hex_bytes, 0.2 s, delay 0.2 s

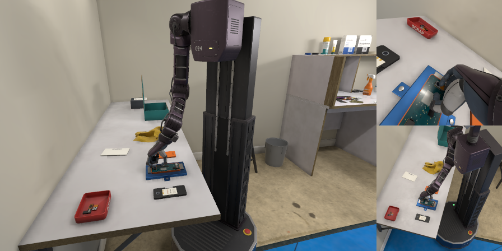R -133 477 777, 14 98 -14, -98 12 -18, 9, tips 15 23 90, 15 53 89, 5 36 62, -8 34 55, -18 32 50. Base. Camera 1257, 0 34 94, 100 1 0

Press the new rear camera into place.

7FF7FF7D7800800800D998008008007FE80D809800800800800800800800800800800800800
